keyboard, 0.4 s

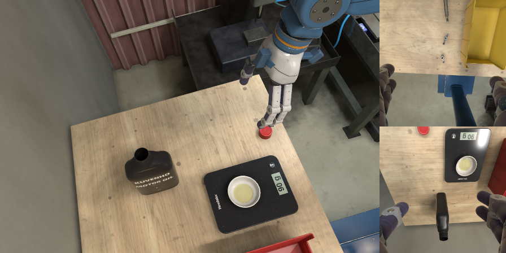R 91 530 327, -26 96 -13, 31 -5 -95, 95, tips 0 -57 146, 12 55 147, -12 55 147. L 265 512 -333, 0 100 0, -26 0 97, 126, tips 0 75 145, 12 -74 147, -12 -74 147. Camera 838, -7 89 45, 100 8 0

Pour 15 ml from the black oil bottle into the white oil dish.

R> a62 f44 s18 k6 q1 j16 z3 thumb 0 -3 -1 index 0 6 -1 middle 0 6 -1
